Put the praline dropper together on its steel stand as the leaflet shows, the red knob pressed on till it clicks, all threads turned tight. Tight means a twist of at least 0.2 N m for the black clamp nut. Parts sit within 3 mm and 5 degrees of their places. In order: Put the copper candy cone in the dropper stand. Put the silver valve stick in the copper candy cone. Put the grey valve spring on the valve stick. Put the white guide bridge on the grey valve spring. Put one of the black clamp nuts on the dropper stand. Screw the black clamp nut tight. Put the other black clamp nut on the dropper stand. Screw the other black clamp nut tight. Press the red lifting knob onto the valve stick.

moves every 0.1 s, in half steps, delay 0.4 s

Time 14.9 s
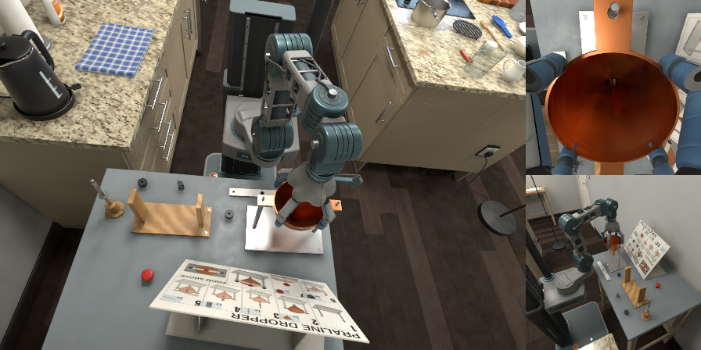C558 R544660326500600500429500429135t500422658i577500658m500575658r424500658e527603396

Rt500497500i503500500m500503500r497500500
Rt500496500i505500500m500505500r495500500
Rt500494500i507500500m500508500r493500500
Rt500496500i505500500
hold
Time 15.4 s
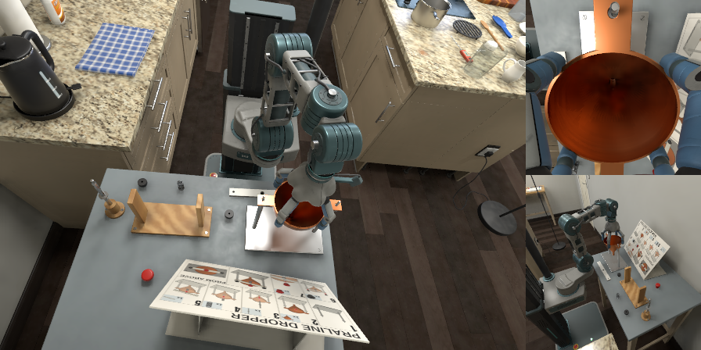C558 R544661326500600500429500429140t500419657i580500658m500578658r421500658e527603396

R500496500m500501499
R500484500
R500470500t500506500i494500500m500496500r505500500
R500458500t500512500i488500500m500488500r511500500
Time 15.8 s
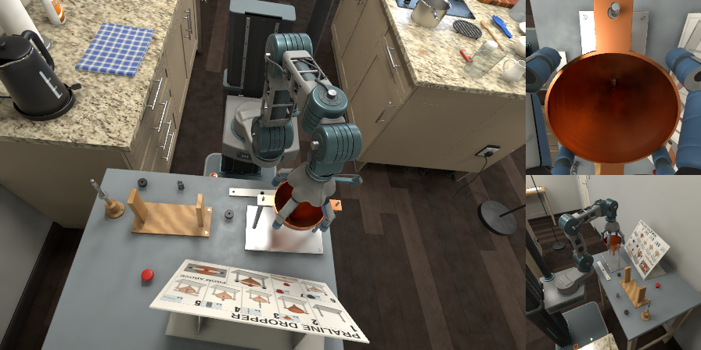C558 R544661326500600500429500429153t500414657i586500658m500586658r414500658e527603396

R500452500t500512500m500488500r511500500
R498458501t500512500i489500500m500489500r511500500
R498470501t500512500i489500500m500489500r510500500
R500486500t500512500i489500500m500489500r511500500
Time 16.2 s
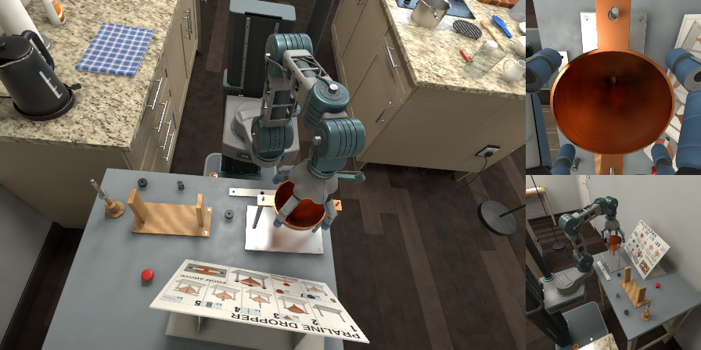C558 R544655326500600500429500429142t500420658i581500658m500582658r419500658e527603395

Rt500512500i489500500m500489500r511500500
R500500500t500512500i489500500m500489500r511500500
Rt500512500i489500500m500489500r511500500
Rt500512500i489500500m500489500r511500500
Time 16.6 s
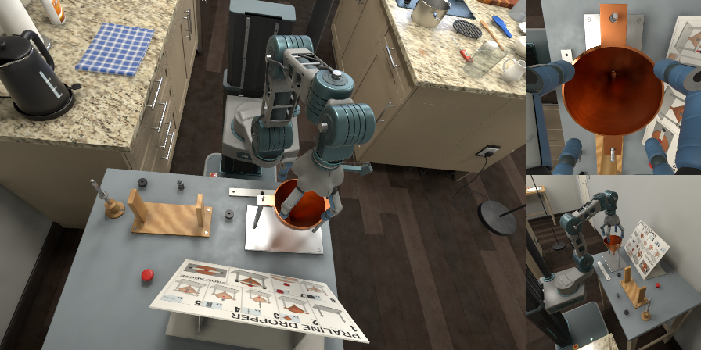C558 R544648326500600500429500429113t500436658i567500658m500567658r432500658e528603393

Rt500512500i488500500m500488500r512500500
Rt500512500i488500500m500488500r512500500
Rt500512500i487500500m500487500r513500500
Rt500505500i487500500m500487500r513500500
